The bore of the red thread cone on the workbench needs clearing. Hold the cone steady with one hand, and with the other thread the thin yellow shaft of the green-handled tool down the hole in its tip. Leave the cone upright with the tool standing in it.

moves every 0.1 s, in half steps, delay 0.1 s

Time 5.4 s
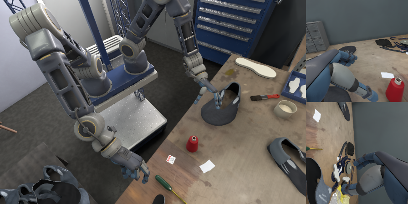C553 R473640278504586450599488488050t513508605i520571605m505571605r491533556e411554357 L546655355476570433411512544081t513510603i518411604m503411605r489410602e507556423

R526556501494464508500 L489536476500510500500
R526556503494464508500 L487536476500508500500
R524556507496464506500 L489536478500508498500
R524558509496464504500 L489534480502508498500
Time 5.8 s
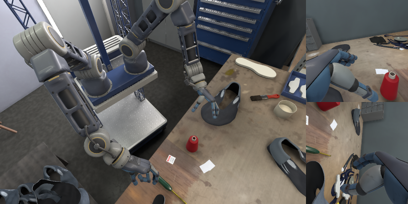C553 R480653278513584448599494515050t513508605i520571605m505571605r491533556e414563347 L543663350472571435414512550081t513510603i518411604m503411605r489410602e512563417

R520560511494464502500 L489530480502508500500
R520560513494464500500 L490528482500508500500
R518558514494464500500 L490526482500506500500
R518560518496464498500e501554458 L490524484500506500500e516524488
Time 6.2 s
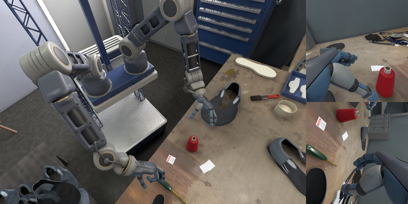C553 R485666280526583450591497542050t513508605i520571605m505571605r491533556e415573337 L541671345468571437418512556081t513510603i518411604m503411605r489410602e515568413

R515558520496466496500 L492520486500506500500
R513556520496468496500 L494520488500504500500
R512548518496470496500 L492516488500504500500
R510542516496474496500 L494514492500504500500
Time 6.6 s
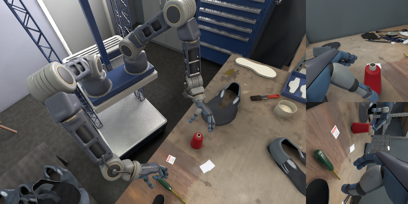C553 R489679284540580456577496564050t513508605i520571605m505571605r491533556e416584330 L539676342466571439420512559081t513510603i518411604m503411605r489410602e518573410

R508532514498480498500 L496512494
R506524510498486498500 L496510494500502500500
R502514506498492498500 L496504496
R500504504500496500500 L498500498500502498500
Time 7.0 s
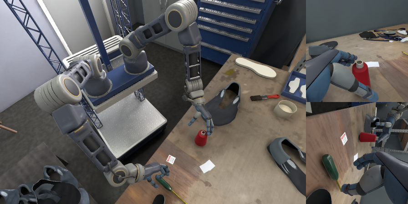C553 R491686287547579460567496574050t513508605i520571605m505571605r491533556e417590327 L539679340465571440421512560081t513510603i518411604m503411605r489410602e519575409

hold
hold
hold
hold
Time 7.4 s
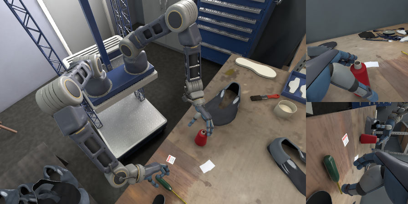C553 R491686287548579461567496574050t513508605i520571605m505571605r491533556e418590327 L539679340465572440422512561081t513510603i518411604m503410605r489410602e519575408

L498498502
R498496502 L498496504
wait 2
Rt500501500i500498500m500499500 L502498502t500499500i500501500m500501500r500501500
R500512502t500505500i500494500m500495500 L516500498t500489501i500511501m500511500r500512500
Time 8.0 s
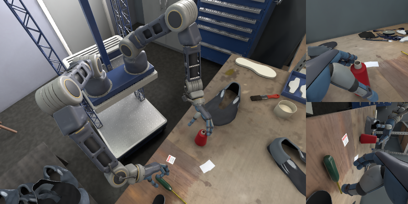C553 R491686287548579461567496574050t513508605i520571605m505571605r491533556e418589327 L539678340465572440422512561081t513510603i518411604m503410605r489410602e519575409

R502526502 L532506497t500490503i500506502m500504501r500507500
R504538500t500505500i500495500m500495500 L528526491t500495501i500505501m500503500r500503500
R504542500i500499500m500499500 L514544486t500497500i500504500m500504500r500503500
R504540498t501515497i500493499m500493498r500500498 L500550486t500499499i500502499m500503499r500504500
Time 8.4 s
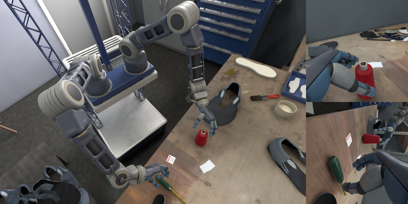C553 R491693287548579461567496574040t513513605i520565605m505566605r491533556e419596325 L544683338464572440422512561072t513502605i518419606m503416606r489417602e523581407

R504532498t500505499i500497500m500497499r500500499 L492544490t500498499i500501499m500504499e518542482
R502526500t501516497i500491499m500491498r500500498 L492534492t500492501i500503500m500503500e514532488
R502516500t499493501i500503500m500502501r500500501 L494524496t501476499i500514501m500508500
R500508500 L496512498t500501500i500501500m500501500
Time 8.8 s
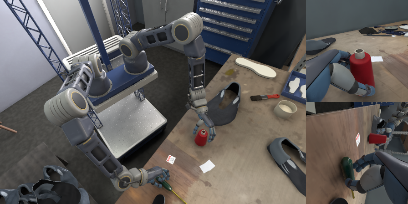C553 R492700286548579461567496574022t513524603i520559605m505560604r491533554e420601323 L543692336465572440422512561062t513497605i518423606m503421605r490421602e525588404

Rt499488502i500505501
Rt500495501 L500498500t499512499i500494499m500497500
hold
Lt500502500i500499500
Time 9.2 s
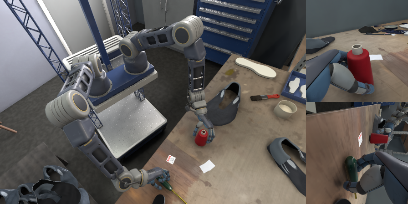C553 R492701286548579461567496574037t512514605i520564605m505564605r491533556e420601323 L543693335465572440422512561064t513499605i518422605m503422605r490421602e525588403

hold
R500500502t500507500i500495500m500496501 Lt500495500i500505500m500505500r500505500
R500502502 Lt500496500
R500502502i500495500m500495500 Lt500496500m500505500r500505500
Rt500506500i500495500m500494500 Lt500496500i500505500m500505500r500505500
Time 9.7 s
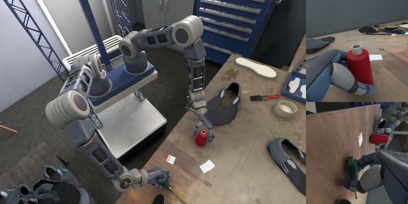C553 R493701286548579461567496574028t513520605i520560606m505561606r491533556e420601323 L543693335465572440422512561058t513496605i518426605m503426605r490425602e525588403

Rt500505500i500494500m500494500 Lt500496500i500505500m500505500r500505500
Rt500505500i500494500m500495500 Lt500496500i500505500m500505500r500505500
Rt500505500i501494500 Lt500496500i500499500m500505500r500505500
Rt500500499i501493499m500500499 Lt500496500m500499500r500505500
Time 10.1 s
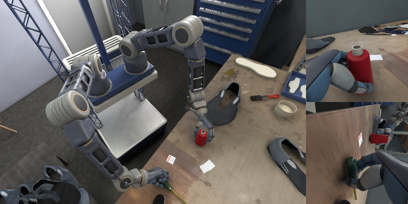C553 R493701286548579461567496574020t513524605i519556606m505556606r491533556e420601323 L543693335465572440422513561050t513493605i518430605m504431605r490431602e525588403

Rt500506499i500496499m500496499 Lt500500499i500501500m499500500r500504500
Rt501514495i499493497m500493497r500500498 Lt500492500i500507500m500503500
Rt502522492i498490496m500489496 Lt501484498i500512499m500506499
Rt503523491i499488496r500500497 Lt501478497i499513499m500507499r500503499
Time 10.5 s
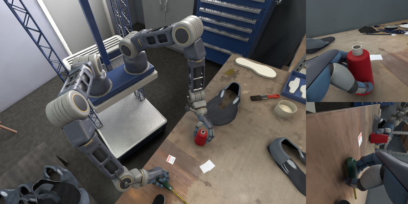C553 R493701286548579461567496574017t513525605i520555605m505555605r491534555e420602323 L543693335465572440422512561048t513492604i518431605m503432605r490434602e525588403

Rm499489496 Li499511499r500504499
Rr500500498 Lt500477496i499513498m500508498
Rt502521492r500500498
R498492502r500500498e494498500 Lm501508499
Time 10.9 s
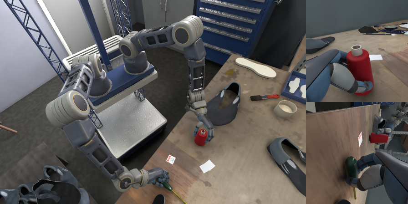C553 R493701286548579461567496574016t513526604i520555605m505554605r491534552e420601323 L543693335465572440422512561045t514490604i518433605m503433605r489435602e525588403

R500476504504502500500
R506454508512508500500t502518494i498490497m500491496r500500498
R514436512516512502500t502515496i498492498m500492497r500501498
R519428519522516503500r500501498
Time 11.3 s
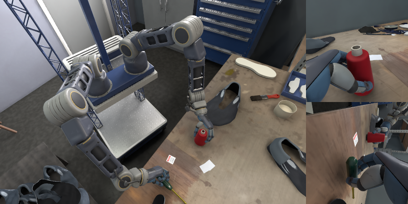C553 R494694287546581464570492571016t513526604i521555605m505554605r491534550e420595325 L543693335465572440422512561045t514491605i518433605m503433605r489435602e525588403

R525428525526518503500t501516495i498491498r500501498
R529432527528520503500t501519494i498490497m500491497
R531438531530520503500t502521492i498489496m500490496r500501499
R531442531530520503500t502522492i499488496
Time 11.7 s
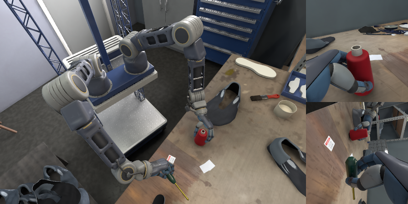C553 R499680293540588475579481558017t513525605i519555606m505554605r491535548e425584332 L543693335465572440422512561045t514491605i518433605m503433605r489435602e525588403

R533444531530520503500r500501499e515468524
R533446531530522503500e513470524
R531448531528522503500e515470526
R533448531528520503500e517472526
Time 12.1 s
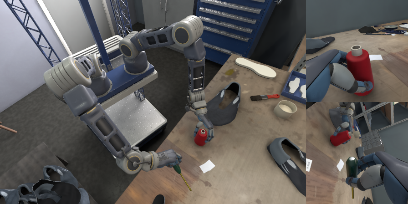C553 R506668300534593490588472539016t513525605i520554605m505554605r491536547e428577338 L543693335465572440422512561045t514490605i518433605m503433605r489435602e525588403

R533446529530520503500
R531446531530520503500
R531448531528520503500
R531452531528520503500
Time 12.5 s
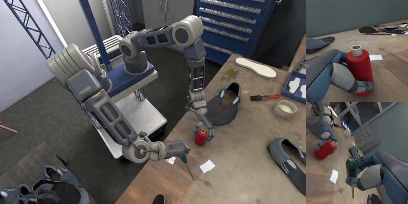C553 R514657307532595506593468518016t513525605i521554605m505554605r491536547e432571344 L543693335465572440422512561045t514490605i518433605m503433605r489435602e525588403

R531456531530522503500
R529460531530522503500 Lt499477496r501503500
R531462531530520503500
R529468529530520503500
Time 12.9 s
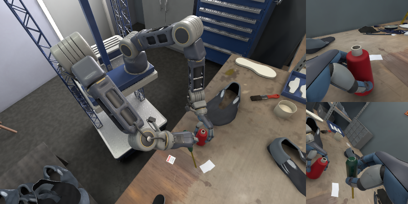C553 R521648314532592522595468496016t513525605i521554605m505554605r491536547e435566350 L543693335465572440422512561045t513491605i518433605m503433605r490435602e525588403

R529472529528520503500
R529476531528520505500
R529480531530522505500
R529484529530522503500
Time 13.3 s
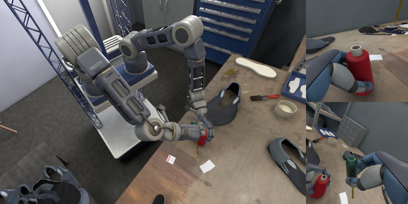C553 R529642322534586539593476472016t513525605i521554605m505554605r491536547e438564354 L543693335465572440422512561045t513491605i518433605m503433605r490435602e525588403

R529488529528520503500
R529492529528520503500
R527494531528520503500
R525494529528520503500
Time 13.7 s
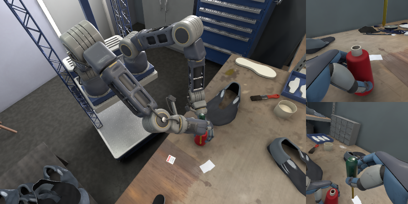C553 R535640327538578549588485455016t513525605i521554605m505554605r491536547e441564356 L543693335465572440422512561045t513491605i518433605m503433605r490435602e525588403

R523494527524518503500
R519494523520514501500
R516494518516512500500
R514496514514510502500
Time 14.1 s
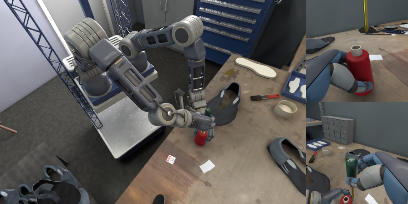C553 R540639332544569557582495443016t513525605i521554605m505554605r491536547e443563358 L543693335465572440422512561045t513491605i518433605m503433605r490435602e525588403

R510496510510508500500e502502498
R504498506506504500500e498504494
hold
hold
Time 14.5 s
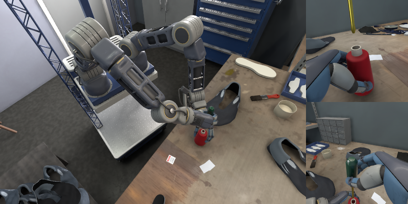C553 R542639334546566560579500439016t513525605i521554605m505554605r491536547e443564358 L543693335465572440422512561045t513491605i518433605m503433605r490435602e525588403

hold
R500504502498500500500
R502512504496500502500
R502516506496500502500
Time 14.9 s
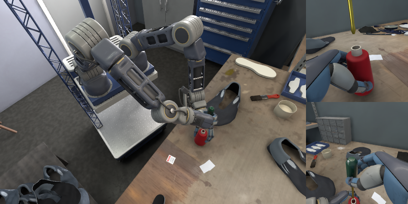C553 R542640334546566559579500439016t513525605i521554605m505554605r491536547e444564358 L543693335465572440422512561045t513491605i518433605m503433605r490435602e525588403

R500516504496500502500
R498516502
R498516502
R498516502
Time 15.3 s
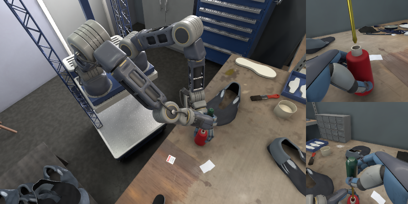C553 R542644335545568558579499439016t513525605i521554605m505554605r491536547e445565357 L543693335465572440422512561045t513491605i518433605m503433605r490435602e525588403

R500516502
R500522500
R498526500
R498532502
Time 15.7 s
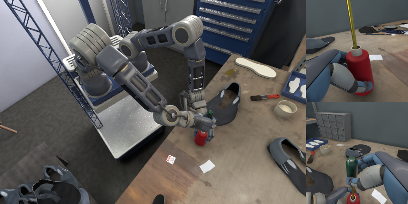C553 R543649335545568558579499439016t513525605i521554605m505554605r491536547e446568355 L543693335465572440422512561045t513491605i518433605m503433605r490435602e525588403

R498536502
R498536502
R498536502 Lt498477496r500503500
R498532500
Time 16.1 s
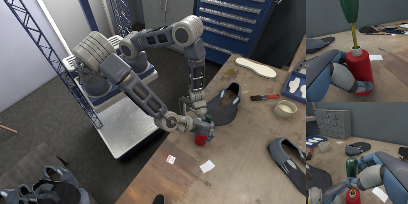C553 R542657335545568558579499439016t513525605i521554605m505554605r491536547e447573351 L543693335465572440422512561045t513491605i518433605m503433605r490435602e525588403

R498528500
R500522500
R498518502
R498512502
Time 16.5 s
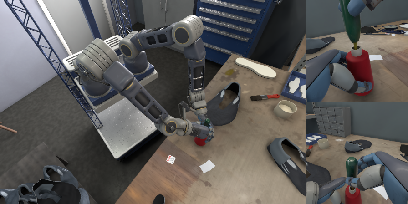C553 R542663335545568558579499439016t513525605i521554605m505554605r491536547e449576349 L543693335465572440422512561045t513490605i518433605m503433605r490435602e525588403

R498508502
R498504500
hold
hold
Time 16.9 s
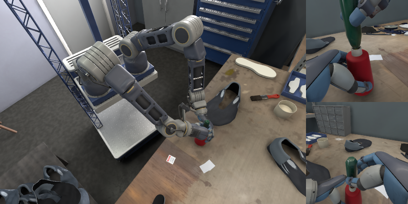C553 R542665335545568558579499439016t513525605i521554605m505554605r491536547e449577348 L543693335465572440422512561045t513490605i518433605m503433605r489435602e525588403

hold
Rt501511497i498494498m500495498
Rt499500500i500499500m500499500
Rt500498500i500502500m500502500
Rt500496500i501504500m500504500
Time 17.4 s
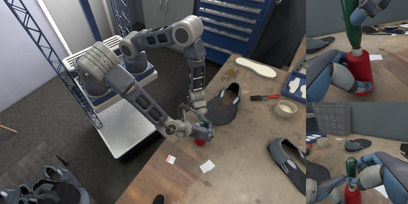C553 R542665335545568558579499439019t513523605i520555606m505555605r491536547e449577348 L543693335465572440422512561045t513490605i518433605m503433605r489435602e525588403

Rt500490500i500511500m500511500r500499502
Rt500490499m500510500r500499504
R500498502t500494500i499505500m500506500r500499504
Rm500501500r500499505
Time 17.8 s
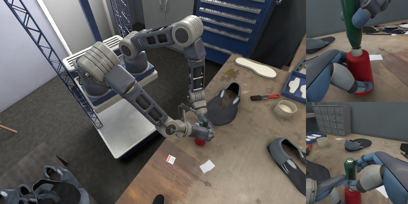C553 R542665335545568558579499439037t513515605i521564606m505564605r491535549e449577348 L543693335465572440422512561045t513490605i518433605m503433605r489435602e525588403

Rr500499505
Rt500501500
hold
Rr500500501
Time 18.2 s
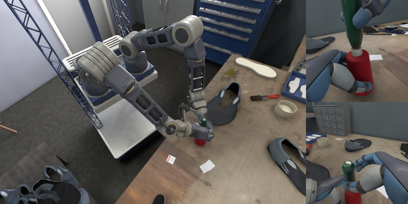C553 R542665335545568558579499439037t513515605i520564606m505564605r491534555e449577348 L543693335465572440422512561045t513490605i518433605m503433605r489435602e525588403

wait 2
R492486496t500489500i500511500m500511500 Lt500488499i500506500m500504500r500502500
R486474488t500486500i500514500m500514500 Lt499500500i500501500m500501500r500501500
R481460477 Lt500502500i500498500m500498500r500498500
R477450473 L500496502t500504500i500496500m500496500r500495500
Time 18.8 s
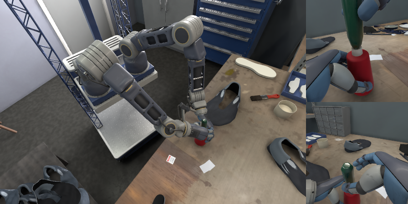C553 R541662333545568558579499439057t513505605i520575606m505574606r491534555e447574349 L543693335465572440422512561047t513492605i518432606m503432606r489435602e525588403

R475446471 L502490508t500509500i500489500m500489500r500489500
R473444467m500501500 L508480516t500520498i499480499m500478500r500479500
R475446469i500501500 L513468526t500516498i499484499m500482499r500483500
R477452473 L517460532
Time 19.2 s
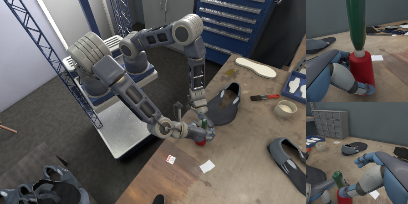C553 R535650326545568558579499439065t513501605i520578606m505578605r491534555e442568352 L544690338465572440422512561077t513506604i518416606m503416606r489419603e525585406

R481460479 L521454539i500498499r500494499
R484472486 L523452541
R492484494 L521454539
L517458532
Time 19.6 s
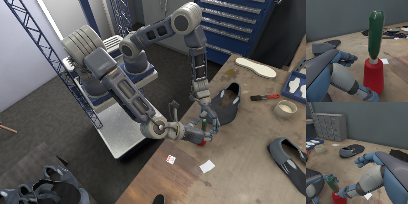C553 R532643321545568558579499439065t513500605i520579606m505578605r491534555e440566353 L549680346465572440422512561081t513511603i517414605m503410605r489410602e524577414

L513466528
L509474522
L506486512
hold
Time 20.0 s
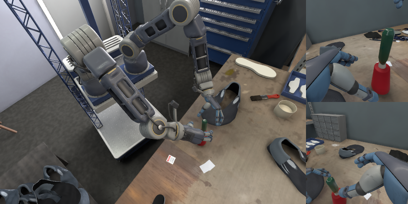C553 R532643321545568558579499439065t513500605i520579606m505578605r491534555e440566353 L552674351465572440422513561081t513511603i517415605m503410605r489410602e522572418

hold
hold
hold
hold
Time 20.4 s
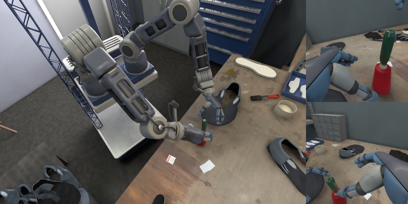C553 R532643321545568558579499439065t513500605i520579606m505578605r491534555e440566353 L552674351465572440422512561081t513511603i517415605m503410605r489410602e522573418

hold
hold
hold
hold
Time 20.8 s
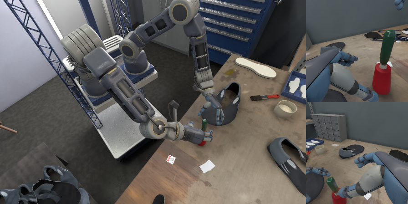C553 R532643321545568558579499439065t513500605i520579606m505578605r491534555e440566353 L552674351465572440422512561081t513511603i517414605m503410605r489410602e522573418

hold
hold
hold
hold
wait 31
done
